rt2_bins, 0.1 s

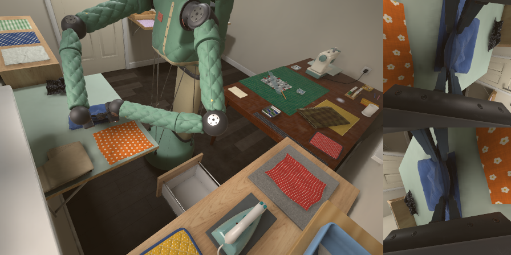R 691 113 849, -26 -63 -73, 1 76 -65, 9. L 594 123 849, 11 -67 -74, -15 -74 65, 7. Base. Camera 837 1038 1663, -53 -50 -69, -78 61 16

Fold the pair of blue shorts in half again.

0 128 128 128 128 129 128 242 128 128 127 128 128 128 244 128 128 128
